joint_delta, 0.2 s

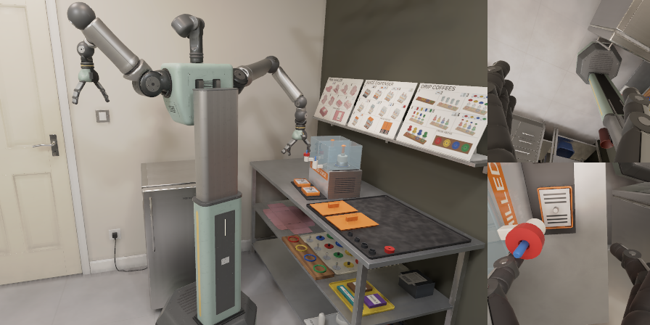R joints -43 116 -83 101 38 11 39, 14 -680 219, 1 1 -100, 45 89 1, 103, tips 0 -64 144, 23 102 129, 0 57 147, -23 96 135. L joints 1 136 9 121 -69 43 -137, 392 398 564, 0 0 -100, 0 -100 0, 126, tips 0 76 145, 23 -74 147, 0 -74 147, -23 -74 147. Torso joints 937. Base. Camera -1396 827 728, 76 -59 -27, -61 -80 1

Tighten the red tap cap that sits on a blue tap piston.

R501494491496505500502498t500503500i500501500m500500500r500504496 L500500499500500500499500 B500500500
